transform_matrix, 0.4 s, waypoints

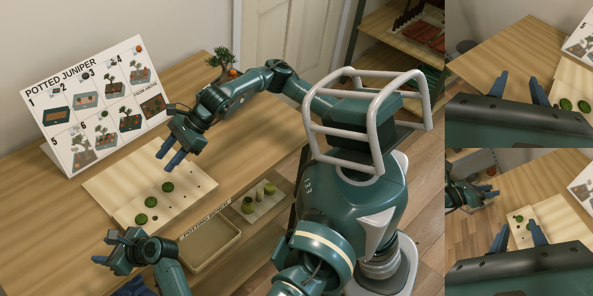R 490 123 1031, 39 62 -68, 85 -53 0, 42. L 529 371 925, 84 6 -53, 8 -100 0, 45. Base. Camera -12 762 1957, 31 -60 -74, -89 -46 0
right matrix: 0.365 0.846 0.389 0.490 0.576 -0.533 0.619 0.123 0.731 -0.002 -0.682 1.031; gripper: 0.042
left matrix: 0.532 0.078 0.843 0.529 0.043 -0.997 0.065 0.371 0.845 0.002 -0.534 0.925; gripper: 0.045
base: 0.000 0.000 0.000

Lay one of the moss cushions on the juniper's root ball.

right matrix: 0.365 0.846 0.389 0.496 0.577 -0.533 0.619 0.137 0.731 -0.002 -0.682 1.007; gripper: 0.048
